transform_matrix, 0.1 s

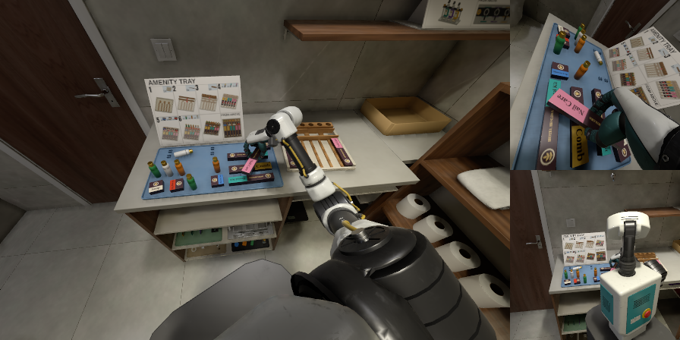R 511 -323 79, 1 1 -100, 80 60 1, 31, tips 15 25 125, 22 71 127, 4 70 128, -10 40 66, -21 39 60. Base. Head -32 47. Camera 82 -47 579, 55 -36 -76, -52 -85 2
matrix: -0.598 0.801 0.010 0.511 0.801 0.598 0.010 -0.323 0.003 0.014 -1.000 0.079; gripper: 0.031; thumb: 0.015 0.025 0.125; index: 0.022 0.071 0.127; middle: 0.004 0.070 0.128; ring: -0.010 0.040 0.066; little: -0.021 0.039 0.060
base: 0.000 0.000 0.000
head: -0.551 0.815

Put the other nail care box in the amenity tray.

matrix: -0.354 0.935 0.024 0.500 0.935 0.353 0.009 -0.361 0.000 0.026 -1.000 0.079; gripper: 0.016; thumb: 0.015 0.029 0.124; index: 0.022 0.069 0.126; middle: 0.004 0.067 0.127; ring: -0.010 0.040 0.065
